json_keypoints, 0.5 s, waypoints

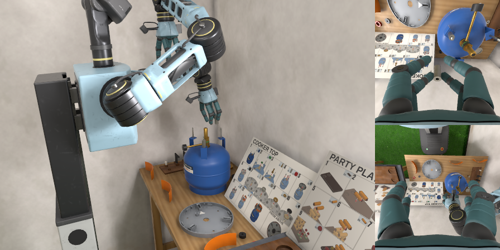R 282 46 1338, 0 0 -100, 0 100 0, 112, tips 19 -66 131, 19 66 131, -19 66 131, -19 -66 131. L 483 128 1074, 21 -1 -98, 0 100 -1, 22, tips 19 19 131, 19 -19 131, -19 -14 129, -19 14 129. Base. Camera -61 -1031 1466, 33 89 -31, 93 -36 -5
{"right": {"points": [282.4, 46.0, 1457.7, 282.1, -19.9, 1337.7, 282.1, 111.8, 1337.7], "thumb": [18.6, -65.8, 131.2], "index": [18.6, 65.7, 131.2], "middle": [-18.6, 65.7, 131.2], "ring": [-18.6, -65.7, 131.2]}, "left": {"points": [457.8, 129.0, 1191.1, 482.7, 149.5, 1073.6, 482.6, 107.1, 1073.8], "thumb": [18.5, 19.3, 130.9], "index": [18.6, -19.3, 131.0], "middle": [-18.6, -13.7, 129.0], "ring": [-18.6, 13.8, 129.0]}, "base": [0.0, 0.0, 0.000]}

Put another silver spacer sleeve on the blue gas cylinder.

{"right": {"points": [282.9, 47.7, 1457.5, 282.7, -18.4, 1337.7, 282.7, 113.3, 1337.4]}, "left": {"points": [458.3, 130.2, 1190.8, 483.2, 150.6, 1073.2, 483.1, 108.0, 1073.5], "thumb": [18.5, 19.2, 131.6], "index": [18.6, -19.6, 131.1], "middle": [-18.6, -5.8, 125.7], "ring": [-18.6, 6.0, 125.7]}, "base": [96.5, -9.0, 0.198]}
